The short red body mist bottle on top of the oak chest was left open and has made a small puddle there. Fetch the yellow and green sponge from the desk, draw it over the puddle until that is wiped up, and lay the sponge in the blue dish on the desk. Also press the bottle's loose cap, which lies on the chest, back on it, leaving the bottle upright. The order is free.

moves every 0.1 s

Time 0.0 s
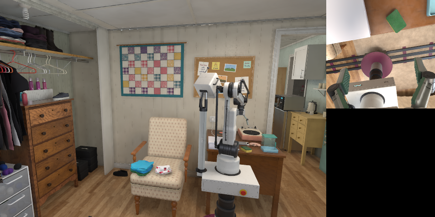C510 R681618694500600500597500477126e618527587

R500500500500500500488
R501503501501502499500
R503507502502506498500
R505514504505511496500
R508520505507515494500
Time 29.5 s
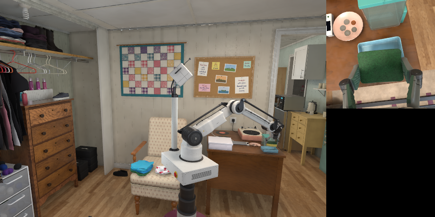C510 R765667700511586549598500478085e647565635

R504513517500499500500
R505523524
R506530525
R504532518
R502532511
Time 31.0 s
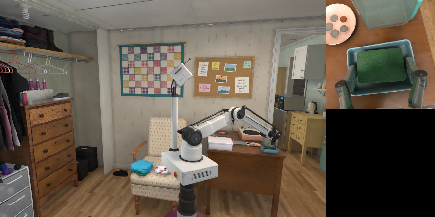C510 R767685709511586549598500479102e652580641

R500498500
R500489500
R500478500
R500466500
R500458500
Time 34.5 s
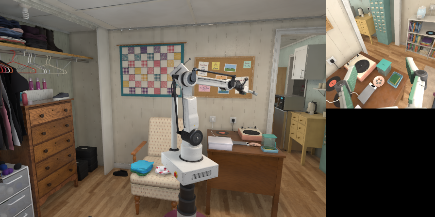C510 R702543693581537546549500413102e542508600

hold
hold
B500501501
B499501504
B497502509
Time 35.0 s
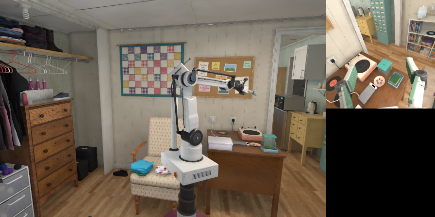C510 R701543694580537546550500413102e542508600

B496503515
B495504520
B494505525
B492507530
B490508535
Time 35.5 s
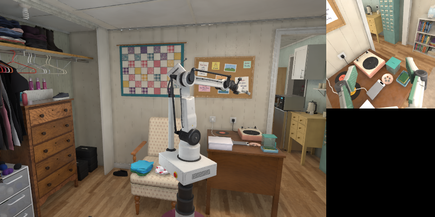C510 R689543708576537553557500418102e539508601

B488510540
B487512544
B485515549
B484517553
B483520557
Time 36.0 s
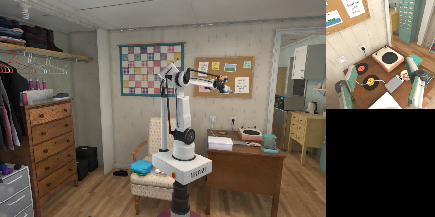C510 R659543734566537565570500429102e530508603

B481523561
B480526565
B479530569
B479534572
B479539575
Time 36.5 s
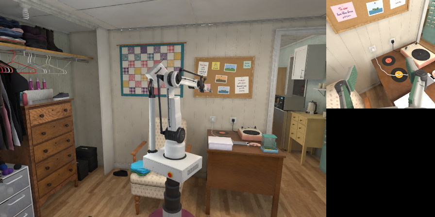C510 R607543765549537579585500448102e514508606

B480543578
B481546581
B482550583
B485554585
B488557587
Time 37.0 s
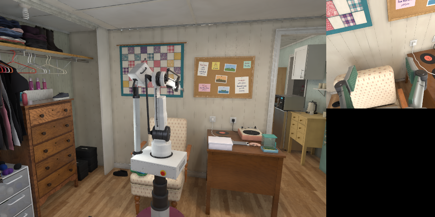C510 R531543792523537590597500475102e489508611

B490560588
B494562589
B498564591
B502565592
B507565592
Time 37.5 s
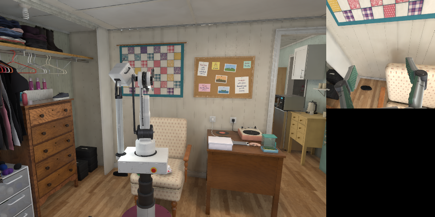C510 R441543803494537593600500507102e459508618

B511564592
B515563591
B519561591
B522558590
B525554590
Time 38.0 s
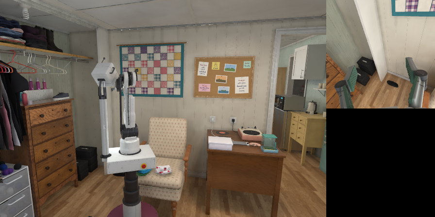C510 R352543797464537586592500539102e429508626

B527550588
B529547586
B531543584
B531538582
B531533580
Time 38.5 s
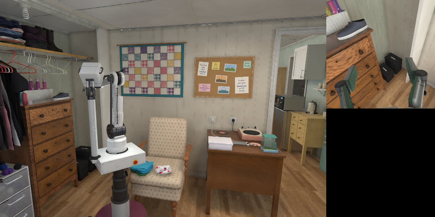C510 R279543774440538571576500565102e402508634

B530529577
B529525574
B528521571
B527518568
B524515564
